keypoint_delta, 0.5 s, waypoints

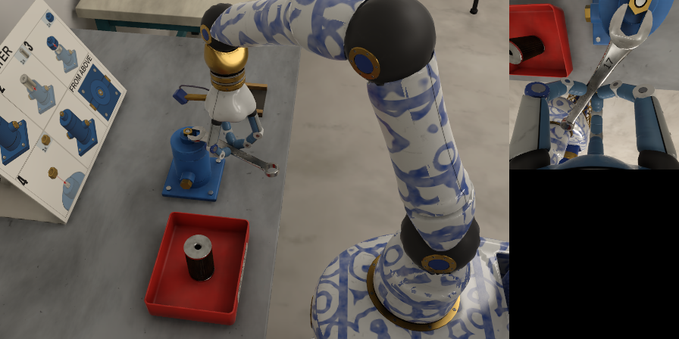R -42 706 654, 3 99 -13, 62 8 78, 12, tips 0 -20 134, 11 8 133, -3 7 133. Base. Camera 861, 0 76 65, 100 0 0

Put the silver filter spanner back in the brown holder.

R515476573503503514495500489t500506497i496496496m502493495 B500500500
